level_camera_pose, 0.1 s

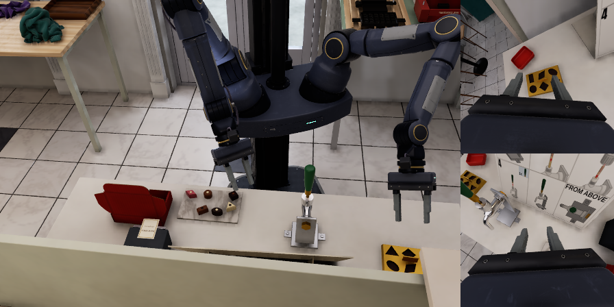R -29 893 803, 26 76 -59, -91 0 -41, 40. L 418 918 674, -5 69 -73, -82 39 42, 60. Base. Camera 1835, -5 69 72, 100 7 0
R493723451526576441409500459040 L604729418495569427418539542060 B500500500

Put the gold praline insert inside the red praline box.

R493723451526577441408501460040 L606737418491573432408520533060
